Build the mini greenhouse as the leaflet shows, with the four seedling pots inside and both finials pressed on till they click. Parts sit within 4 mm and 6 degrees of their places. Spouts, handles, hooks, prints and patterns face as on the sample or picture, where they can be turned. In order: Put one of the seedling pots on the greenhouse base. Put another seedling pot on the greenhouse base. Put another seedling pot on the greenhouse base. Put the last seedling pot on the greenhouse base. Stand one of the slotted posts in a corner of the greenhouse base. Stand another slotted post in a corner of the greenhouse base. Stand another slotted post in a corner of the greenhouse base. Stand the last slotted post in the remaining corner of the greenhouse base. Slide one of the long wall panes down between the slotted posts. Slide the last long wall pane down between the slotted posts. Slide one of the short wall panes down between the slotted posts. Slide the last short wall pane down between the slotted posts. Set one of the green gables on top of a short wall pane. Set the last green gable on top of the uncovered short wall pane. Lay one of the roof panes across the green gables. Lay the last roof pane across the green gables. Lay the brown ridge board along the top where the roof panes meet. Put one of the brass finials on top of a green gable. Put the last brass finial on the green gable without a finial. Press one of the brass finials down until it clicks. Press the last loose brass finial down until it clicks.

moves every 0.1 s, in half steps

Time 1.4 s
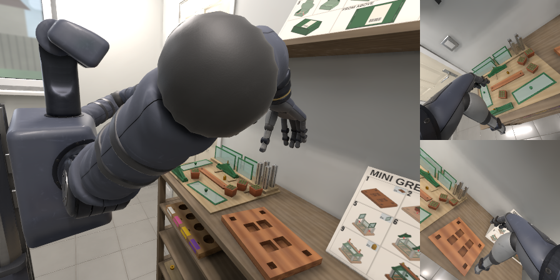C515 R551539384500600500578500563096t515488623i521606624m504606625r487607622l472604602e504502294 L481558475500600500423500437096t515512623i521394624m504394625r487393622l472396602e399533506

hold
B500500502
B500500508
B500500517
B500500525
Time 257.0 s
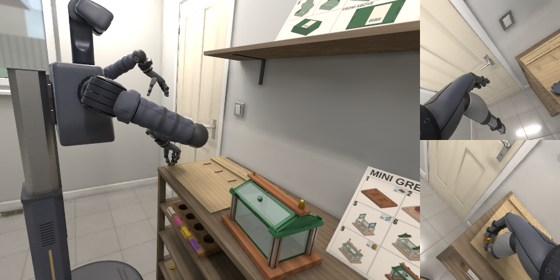C515 R460614523501600500569500573008t515535624i523558625m506558625r490540558l479539553e495552444 L431526567500600500420500439096t515512623i521394624m504394625r487393622l472396602e344510583

R539458454r500501498l500501499e535468448
R554458434e542464422
R563460425499498502500e540460408
R566458422500496500500r499501499l500501499e535458395
R566458422500496500500e526454389
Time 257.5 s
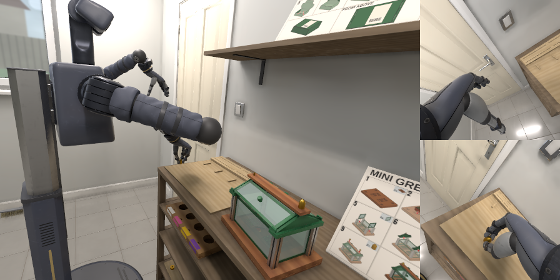C515 R477602504501600500567500574008t515535624i523558625m506558625r490542556l478541552e505542423 L431526567500600500420500439096t515512623i521394624m504394625r487393622l472396602e344510583

R566460422e516454387
R566462422500498500500e506454386
R564462422e496454384
R567460421497498501500
R567460421497496501500
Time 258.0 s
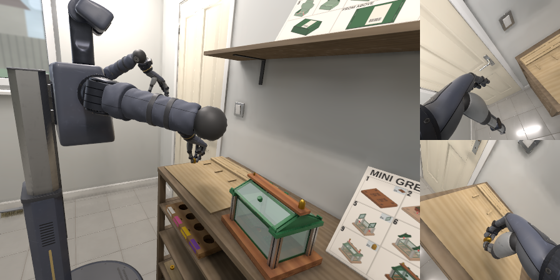C515 R495591482500600499565500576008t515535624i523558625m506558625r490542556l478541551e506530391 L431526567500600500420500439096t515512623i521394624m504394625r487393622l472396602e344510583

R566460422500496500500
R566460422
R566460422500498500500
R566460422
R566460422500498500500
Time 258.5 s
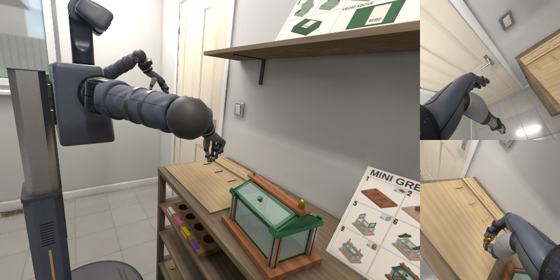C515 R513580461500600500564500577008t515535624i523558625m506558625r490542556l478541551e493522364 L431526567500600500420500439096t515512623i521394624m504394625r487393622l472396602e344510583

R566460422498496499500
R567460421
R567462421500498500500
R566460422500498500500
R566460422498496499500
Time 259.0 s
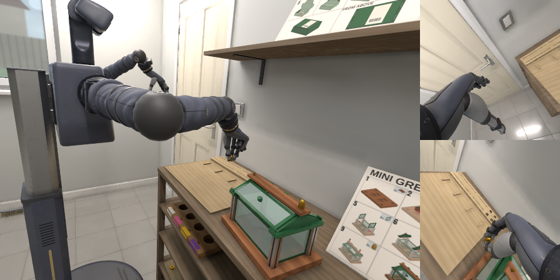C515 R532569439501600500562500579008t515535624i523558625m506558625r490542556l478541551e480520350 L431526567500600500420500439096t515512623i521394624m504394625r487393622l472396602e344510583

R566460422
R565462424500498500500
R561466429500498500500
R549480441
R533496460498498499500
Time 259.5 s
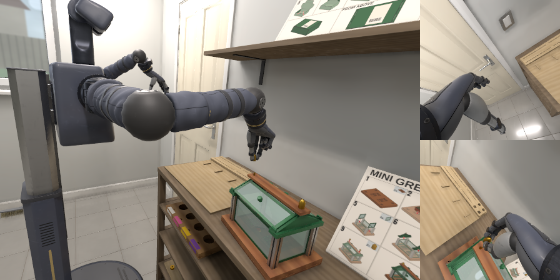C515 R547561421501600500560500580008t515535624i523558625m506558625r490542556l478541551e476519346 L431526567500600500420500439096t515512623i521394624m504394625r487393622l472396602e344510583

R519504478
hold
hold
hold
R500500500
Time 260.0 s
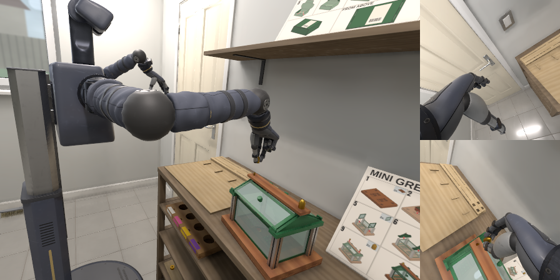C515 R549562419501600499560500580008t515535624i523558625m506558625r490542556l478541551e477519347 L431526567500600500420500439096t515512623i521394624m504394625r487393622l472396602e344510583

R500504500
R498508499
R498508499
R498508499
R496510498
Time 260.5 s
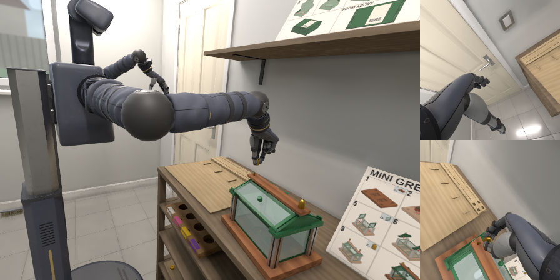C515 R549564418501600499560500580008t515535624i523558625m506558625r490542556l478541551e476519346 L431526567500600500420500439096t515512623i521394624m504394625r487393622l472396602e344510583

R496512498
R498510499
R500510500
R497510501
R497510501
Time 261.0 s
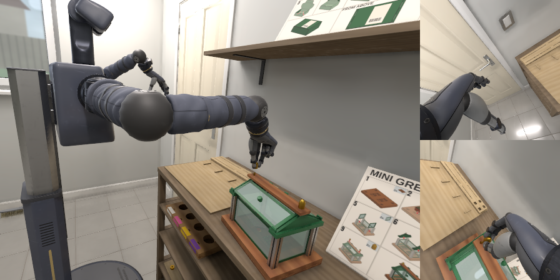C515 R548567418501600499560500580008t515535624i523558625m506558625r490542556l478541551e476519346 L431526567500600500420500439096t515512623i521394624m504394625r487393622l472396602e344510583

R498508499
R498508499
R498510499
R498510499
R498510499
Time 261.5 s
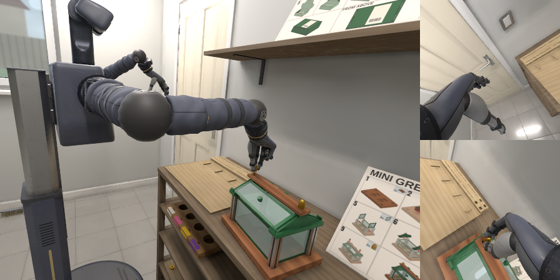C515 R548569418501600499560500580008t515535624i523558625m506558625r490542556l478541551e475519346 L431526567500600500420500439096t515512623i521394624m504394625r487393622l472396602e344510583

R498510499
R500510500
R500510500
R500510500
R500510500
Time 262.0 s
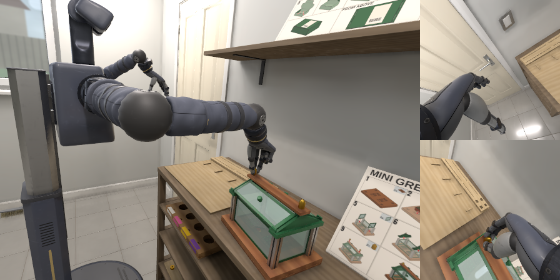C515 R548572418501600499560500580008t515535624i523558625m506558625r490542556l478541551e475519346 L431526567500600500420500439096t515512623i521394624m504394625r487393622l472396602e344510583

R500508500
hold
hold
hold
Rt500507498i500496499m500496499
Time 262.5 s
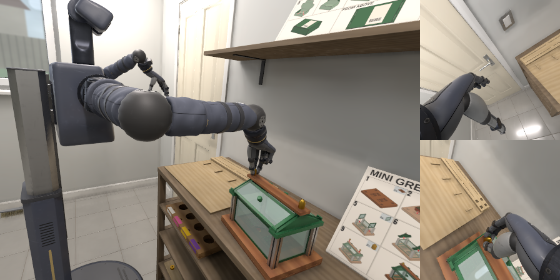C515 R548573418501600499560500580007t515535624i523557625m506558625r490542556l478541551e475519346 L431526567500600500420500439096t515512623i521394624m504394625r487393622l472396602e344510583

Rt500501500i500500501m500500501
Rt500499500i500502500m500502500
Rt500497500i499503500m500503500
Rt500496499i500504499m500504499
Rt500494500i500507500m500506500r500499502l500500502
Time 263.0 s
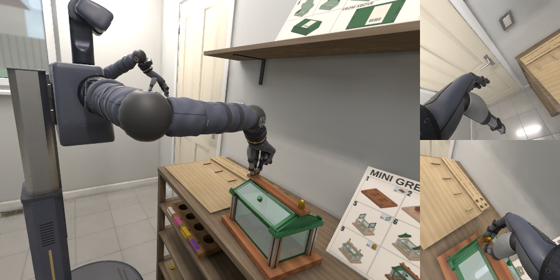C515 R548573418501600499560500580015t515531624i523561625m506562625r490542556l478541551e475519346 L431526567500600500420500439096t515512623i521394624m504394625r487393622l472396602e344510583

Rm500505500r500497503l501498503
Rr500499506l501499505
Rl500499503
Rr500500503l500500502
R500490500r500500502l500500502
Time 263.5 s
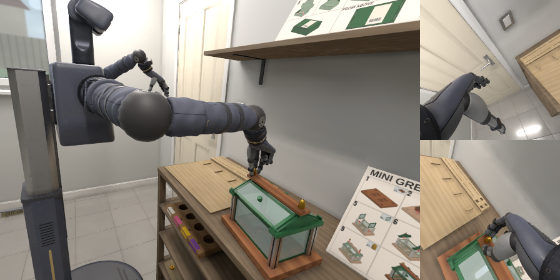C515 R548573418501600499560500580024t515527624i523566626m506566625r490540562l478539556e475519346 L431526567500600500420500439096t515512623i521394624m504394625r487393622l472396602e344510583

R500472500r500500502
R498460499r500500502
R498458499r500500502l501500502
R500470500r500500502
R500486500
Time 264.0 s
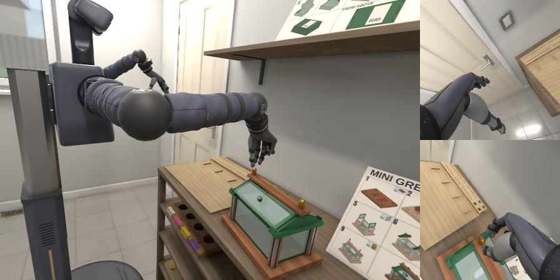C515 R548564418501600499560500580024t515527624i523566626m506566625r490540565l479539559e475519346 L431526567500600500420500439096t515512623i521394624m504394625r487393622l472396602e344510583

Rr500500501
hold
hold
Rt505502501i501504500m500501501
Rt528515497i502519501m500513504r500499505l500500501
Rt547533485i503547494m500536504r498509535l500499514
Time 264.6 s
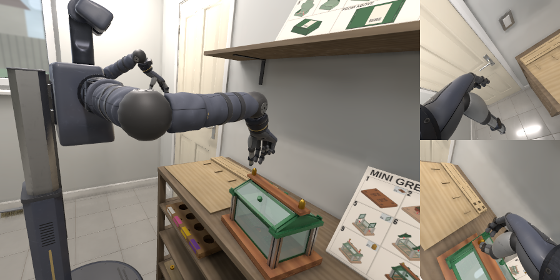C515 R548564418501600499560500580027t531534624i525578627m506573628r490539569l479539560e475519346 L431526567500600500420500439096t515512623i521394624m504394625r487393622l472396602e344510583

Rt547550468i502565478m499567491r494551554l492520540
Rt522558457i501552476m498568478r493595533l481562539
Rt497548462i500528481m498546478r492596498l480582511
Rt487530476i500510491r498560477l487561491
Rt491510492i498499501m499504497l498520491
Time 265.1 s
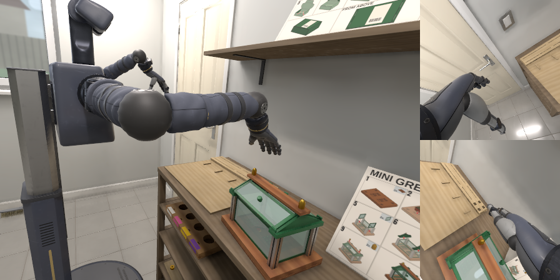C515 R548564418501600499560500580026t560602574i527639602m505648608r481642601l460616591e475519346 L431526567500600500420500439096t515512623i521394624m504394625r487393622l472396602e344510583

Rt498495505i493478517m499480512r501496503l501502498
Rt495479513i490445527m499433515r503451521l502483509
Rt485465513i493422520m501403484r506408502l510444505
Rt471456504i497432507m502420457r507409463l516426478
Rt470463495i500460497m502461455r506445451l514443460
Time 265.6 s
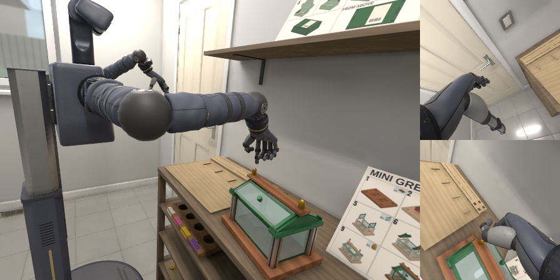C515 R548564418501600499560500580000t539564587i517558627m505547591r489545591l471547589e475519346 L431526567500600500420500439096t515512623i521394624m504394625r487393622l472396602e344510583

Rt479475494i501485497l509477462
Rt490489496i500495499r501498490l504497485
Rt495497497m500500495r500499494l501500495
R500496500503502499500t498498498r500500495
R500486500505506498500i500498500
